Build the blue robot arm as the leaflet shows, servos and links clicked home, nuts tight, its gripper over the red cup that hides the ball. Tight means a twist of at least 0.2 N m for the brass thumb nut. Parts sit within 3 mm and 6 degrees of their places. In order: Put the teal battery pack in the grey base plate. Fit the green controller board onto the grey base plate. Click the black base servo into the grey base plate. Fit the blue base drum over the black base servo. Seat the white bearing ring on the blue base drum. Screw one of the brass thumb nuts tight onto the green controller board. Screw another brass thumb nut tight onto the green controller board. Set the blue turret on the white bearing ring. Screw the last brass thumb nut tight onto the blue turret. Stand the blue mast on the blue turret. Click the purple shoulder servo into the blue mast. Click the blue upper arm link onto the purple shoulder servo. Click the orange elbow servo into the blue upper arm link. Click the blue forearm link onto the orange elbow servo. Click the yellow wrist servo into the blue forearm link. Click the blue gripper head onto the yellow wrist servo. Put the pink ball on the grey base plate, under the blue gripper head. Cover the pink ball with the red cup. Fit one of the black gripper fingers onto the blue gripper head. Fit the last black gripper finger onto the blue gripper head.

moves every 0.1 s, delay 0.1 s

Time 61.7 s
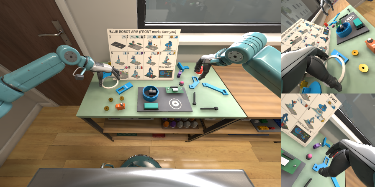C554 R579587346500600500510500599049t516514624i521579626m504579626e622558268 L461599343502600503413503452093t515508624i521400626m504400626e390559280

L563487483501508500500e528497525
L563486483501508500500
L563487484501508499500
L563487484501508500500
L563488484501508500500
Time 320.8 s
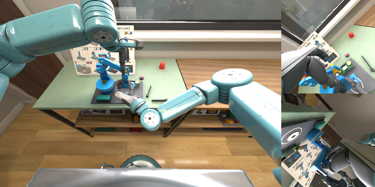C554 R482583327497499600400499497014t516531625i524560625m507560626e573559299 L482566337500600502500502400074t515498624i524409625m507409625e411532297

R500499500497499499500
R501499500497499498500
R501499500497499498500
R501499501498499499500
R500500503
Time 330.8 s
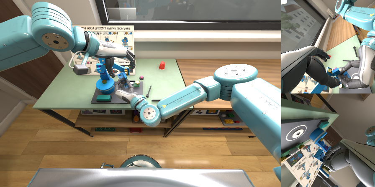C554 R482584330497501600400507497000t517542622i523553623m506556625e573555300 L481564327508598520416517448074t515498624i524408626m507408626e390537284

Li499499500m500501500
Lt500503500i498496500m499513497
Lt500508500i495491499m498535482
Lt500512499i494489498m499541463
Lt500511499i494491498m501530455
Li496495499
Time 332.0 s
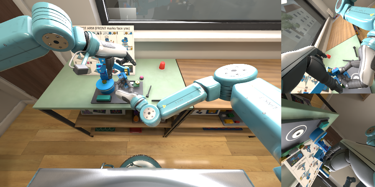C554 R482584330497501600400507497000t517542622i523553623m506556625e573555300 L481565327508598520416517448065t515507624i515397625m506456574e390537284

Lt500490500i500512500
Lt500491499i500510499
Lt500489500i500511500
Lt500488500i500512500
Lt500489500i500513500
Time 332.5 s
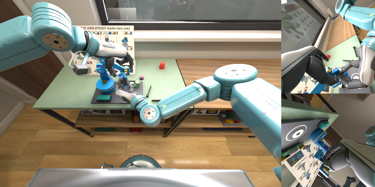C554 R482584330497501600400507497000t517542622i523553623m506556625e573555300 L481565327508598520416517448036t515488625i515417625m506456574e390537284

Lt500491500i500512500
Lt500491500i500510500
Lt500496500i500505500
Lt500496500i500504500
Lt500497499i500504499
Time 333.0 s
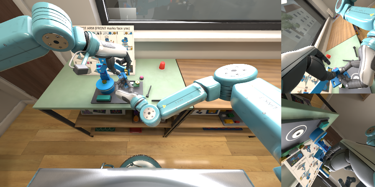C554 R482584330497501600400507497000t517542622i523553623m506556625e573555300 L481565327508598520416517448016t515475625i516432625m506456574e390537284

Lt501487497i501513497m500500498
Lt500496499i500503499m501500500
Lt501491498i501507498m500500498
Lt499506502i499493502m500500501
hold
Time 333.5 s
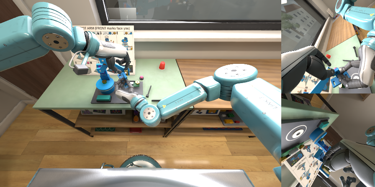C554 R482584330497501600400507497000t517542622i523553623m506556625e573555300 L481565327508598520416517448002t516466623i516441623m506456573e390537284

hold
L500503501t500504500i500496500
L500507503499501500500
L500509504
L500508503499502500500
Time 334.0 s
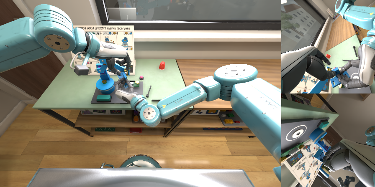C554 R482584330497501600400507497000t517542622i523553623m506556625e573555300 L481566328508598519416517448014t515474624i516432625m506456574e390539284

L500505502i499500500
hold
hold
hold
L501503500
L501507501
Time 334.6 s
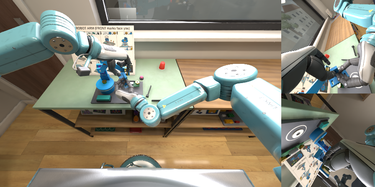C554 R482584330497501600400507497000t517542622i523553623m506556625e573555300 L481568328508598518415516450015t515474624i515432625m506456574e390540284

L501511502
L501512503500499500500
L502511502
L502509501499500500500
L501505501
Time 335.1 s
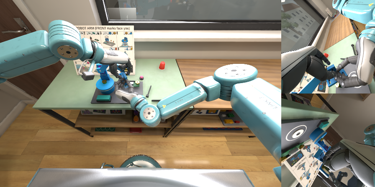C554 R482584330497501600400507497000t517542622i523553623m506556625e573555300 L482574329508598518416516449015t515474624i515432625m506456574e390542284

hold
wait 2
Lt500495500i500504500
hold
Lt500495500i500505500
Lt500496500i500505500
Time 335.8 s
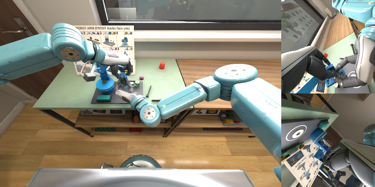C554 R482584330497501600400507497000t517542622i523553623m506556625e573555300 L482575329508598517415516449009t515470624i515435625m506456574e390543284

Lt500496500i501505500
Lt500496500i501505500
Lt500496500i501505500
Lt500496500i500505500
Lt500499500i500501500
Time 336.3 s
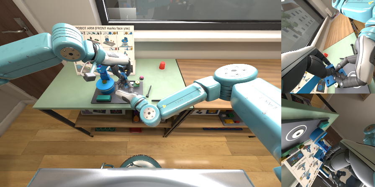C554 R482584330497501600400507497000t517542622i523553623m506556625e573555300 L482575329508598517415516449001t515465625i516442626m506456574e390543284

Lt500493498i501507498m500500499
Lt501487495i502513495m500500497
Lt502482493i503518492
Lm500500497
Lt501482494i503518493m500500497
Lm500500497
Lm500500497
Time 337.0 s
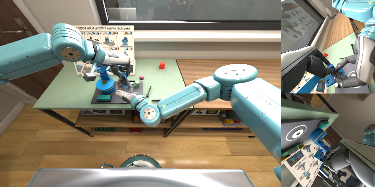C554 R482584330497501600400507497000t517542622i523553623m506556625e573555300 L482575329508598517415516449000t515463624i516444625m506456569e390543284

Lt501485495i503515494m500500497
Rt500506497i500499499m500495497 Lm500500497
R500500500500500501500t499495500i501508501m500503499 Lm500500497
Rt498483503i502516502m500513501 Lt501485494m500500497
Rt498479503i501517502m500515501
R500500500t499483502i500512501m500512501
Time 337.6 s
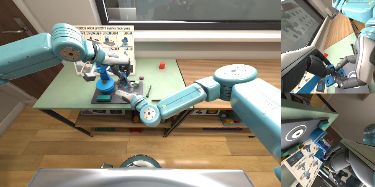C554 R482584330497500600400506497016t515533623i524564625m506564625e573556300 L482575329508598517415516449000t515463624i517444625m507456564e390543284

Lt501487496i501512496m500499499
Rt500497500 Lt501492498i500507498
hold
R500500497
R501500492 Lt501491497
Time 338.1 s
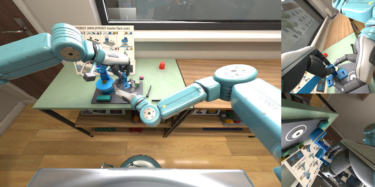C554 R482584330497500600400506497037t515521624i524573625m506573625e573556300 L482575329508598517415516449000t515464624i516444626m507455563e390543284

R501499486500499501500e499502500
R502499479501499503500e498505499 Lt501490497i502509497
R502499474501499503500e498508499 L500500498
R502499472500499503500e497511498 L500500495i502510496
R502499476500499503500e497510498 L500500493500499499500
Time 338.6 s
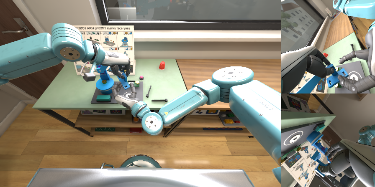C554 R483584319495500600400503495037t515521624i524573625m506573625e572559299 L482574329508598517415516449000t516464624i517444626m507455563e390543284

R501499483 L500500493499497499500t501489496i501510496
R501499489501499501500 L500500494498494498500
L500500497497491497500
R500500499 L500499498495487496500e500498500
L500499498494484495500
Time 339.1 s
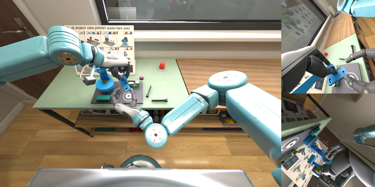C554 R483583313493499600400500493037t515521624i524573625m506573625e571561299 L482574326510598515422517440000t515463624i516444625m507455563e389543283

L501499498493482493500
L501499498492480493500
L500499498492479493500
L500498498492478493500
L500498497492478492500
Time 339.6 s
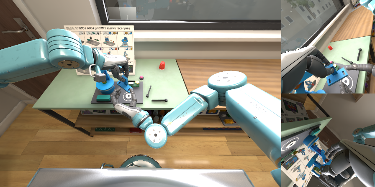C554 R483583313493499600400500493037t515521624i524573625m506573625e571561299 L482574324519598506450515415000t515463624i516444625m507455563e391544285

L500499497492478493500
L500500498492479493500t501489497i502512496
L500499498493480493500e508498506
L500499498494483494500
L500499498495486496500t502488496i502511496
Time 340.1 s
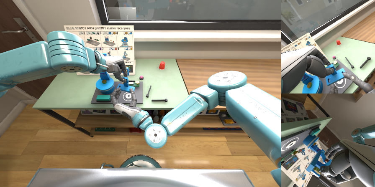C554 R483583313493499600400500493037t515521624i524573625m506573625e571561299 L483573323530595502488506401000t515464624i516444625m507455563e394545287

L500499499496489497500
L500499499497492498500
L500500499498496499500
hold
L500500500500499500500
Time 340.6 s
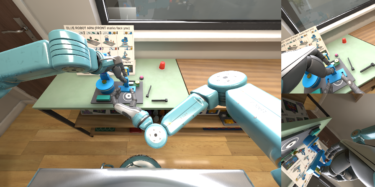C554 R483583313493499600400500493037t515521624i524573625m506573625e571561299 L483573322534594502503501400000t515463624i516444626m507455563e396545289

hold
L500500500500500500500
R499500503501503499500
R498501508502508497500e492514496
R498501512503509497500e493516494
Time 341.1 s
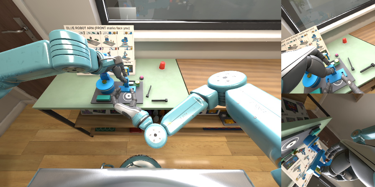C554 R483583314496498600400501497037t515521624i524573625m506573625e569563298 L483573322534594502504501400000t515463624i516444626m507455563e396545289

R500500513e499507497
R500499512
R501500511
R501500509
R500501506
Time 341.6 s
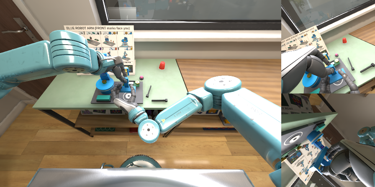C554 R483583320503496600400504503037t515521624i524573625m506573625e570565298 L483573322534594502504501400000t515463624i516444626m507455563e396545289

hold
R500500501
Lt502492497i501508497
hold
hold
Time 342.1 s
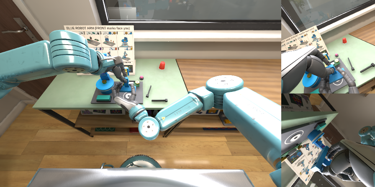C554 R483583321503496600400503503037t515521624i524573625m506573625e570564298 L483573322534594502503501400000t515464624i516444625m507455563e396545289

R500500501502501498500t500505500i500495500m500495500 Lt502491498
R500500501503502496500
Rt500505500i500495500m500495500
Rt500504500i500495500m500495500
Rt500504500i500495500m500495500
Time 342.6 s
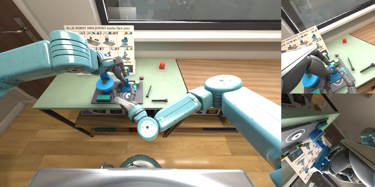C554 R483583321504493600400507505026t515526624i524567626m506567625e569564298 L483573322534594502504501400000t515464625i516444625m507455563e396545289

Rt500504500i500494500m500495500
Rt500499500i500494500m500495500
Ri500494500m500495500
Ri500494500m500495500
Rt501506499i500498499m500498499
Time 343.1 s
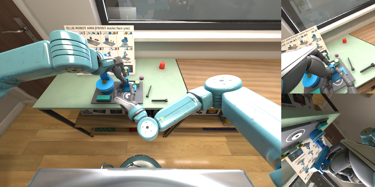C554 R483583321504493600400507505018t515526624i524559626m506560626e569564298 L483573322534594502503501400000t516464625i516444625m507455563e396545289

Rt502516496i499496497m500496497
Rt503524492i498492496m500492495
Rt502524492i498489496m499490495 Lt501493498i501506498
Lt500498499i500502499
L500500500500501500500t500501500i500499500
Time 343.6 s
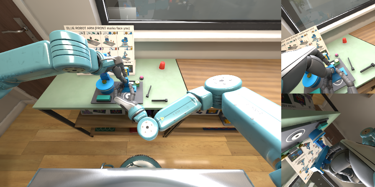C554 R483583321504493600400507505014t515530624i524559625m506559625e569564298 L483573322534594502503501400000t515464625i516444625m507455563e396545289

Lt500501500i500499500
L500500500500500500500t501501500i500498500
Lt501502500i500498500
L500499500t500506500i499494500m500500502
L499496500i499494500
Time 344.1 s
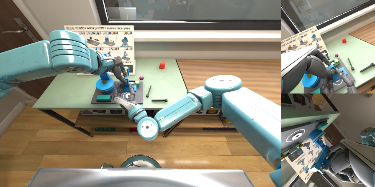C554 R483583321504493600400507505014t515530624i524559625m506559625e569564298 L483573322534594502503501400006t515468625i516440625m507455563e396545288

L498492500m500501507
L496486500t500501500m500501504
L495481500m500501506
L494478500m500500505
L494479500m500500505
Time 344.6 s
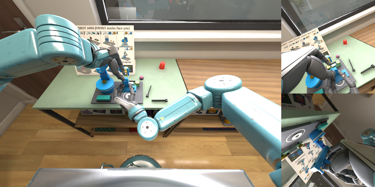C554 R483583321504493600400507505014t515530624i525559625m506559625e569564298 L481565322534594502503501400011t515472625i515435625m507457571e395541288

L496484500
L497489500
L499494500
hold
L500500500
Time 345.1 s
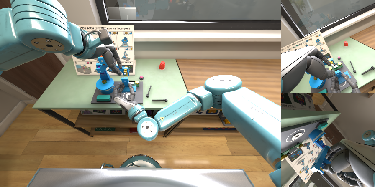C554 R483583321504493600400507505014t515530624i525559625m506559625e569564298 L479560322534594502503501400011t515472625i515435625m507457574e394538288

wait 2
Lt500504500i500494501m499500504
Lt500516502i499480502m498495523
Ri497488496 Lt500530501i505469501m498473543
Lt500533498i508469498m500449543
Lt500525496i505481497m501444525
Li504490498m501468507
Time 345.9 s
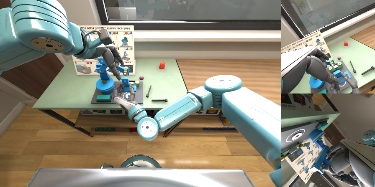C554 R483583321504493600400507505014t515530624i524559626m506559625e569564298 L479560322534594502503501400079t515504625i521400626m505420623e394538288

Lm501484500
hold
Lt500498501i501503501m500503500
R500500502 L499500503t500492502i500509501m500511500
R499500504499499502500 L499501507500500501500t500489501i500511500m500511500
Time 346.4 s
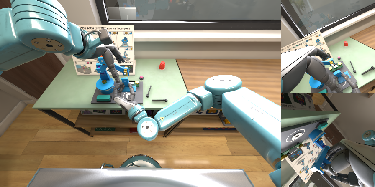C554 R483583321504493600400507505014t515530624i524559626m506559625e569564298 L479560322534594502503501400096t515511623i524398626m506398626e394538288

R498500507497499503500 L498502512500500502500t500488501i500509500m500504500
R498499509496498504500 L497502516500501503500i500502499m500504500
R498499510496498505500 L496502519500501503500t500504499i500499500m500501500
R498499510496498505500 L496502520501501504500t501500500i500503500m500506500
R498499508497499504500 L496503519501501504500t500501499i500501500m500501500e503497502
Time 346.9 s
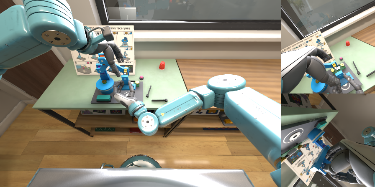C554 R482583326502499600400500502014t515530624i524559626m506559625e572564298 L477561330530595501502500400079t515501625i523407626m506407626e396539289

R499499505498499502500 L496502517500501503500t500499499e503496502
R499500502 L497501513500501502500t500500499
L498501509t500501500m501500500
L499500505501500501500t500493501i500504500m500504500
R500500500 Lt500498500i501500500m500500499
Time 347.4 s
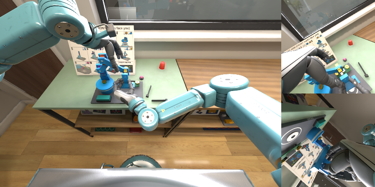C554 R481583328501502600400498501014t515530624i524559626m506559625e572563298 L476562337526597501500501400076t515500625i523409626m507409626e397538290

L500500500t500497500i500501500m500501500
Lt500501499i500498500m500498500
R500500500499500500500
R500500502499499500500
R500499503498499500500e502493502
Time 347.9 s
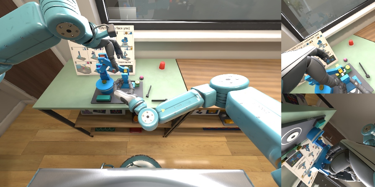C554 R481583328500503600400498500014t515530624i524559626m506559625e573563298 L476562337525597501500501400073t515497624i524409626m506409625e397538290

R500499504
R500500504
R500500504
R500500504
R500500503
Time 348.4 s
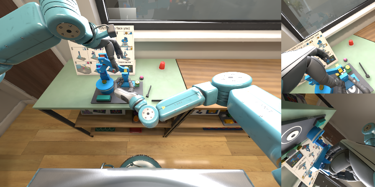C554 R481583330500504600400498500014t515529624i524559626m506559625e573561299 L476562337525597501500501400073t515497624i524409626m506409625e397538290

hold
hold
R500499499496499499500
R501497498492499498500
hold
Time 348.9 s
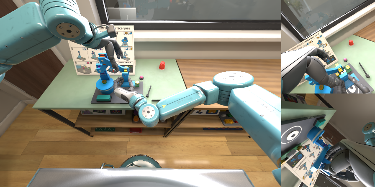C554 R482583330499509600400499500014t515529624i524559626m505559625e574560299 L476562337525597501500501400073t515497624i524409626m506409625e397538290

R500499501498500499500
R500500502
R500501502
R500502501
R500502501
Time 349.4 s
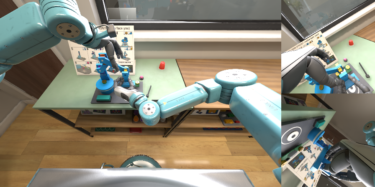C554 R482583330499511599400500500014t515529624i524559626m505559624e574559299 L476562337525597501500501400073t515497624i524409626m506409625e397538290

hold
R500501501t501522493i498487495m500491497
R500500502
hold
hold
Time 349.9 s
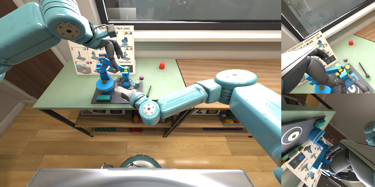C554 R482583330499511599400500500014t515529624i524558626m506559625e574559299 L476562337525597501500501400073t515497624i524409626m506409625e397538290

hold
L501503500
L503506500
L505510501
L506514501500499500500
L507517500
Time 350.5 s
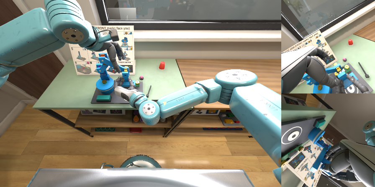C554 R482583330500511599400500500014t515529624i524558626m506559625e574559299 L477566338525597501501501400073t515497624i524409626m506409625e398540291

L508518500499499500500
L508517500
L507516500
L505511500
L503507500
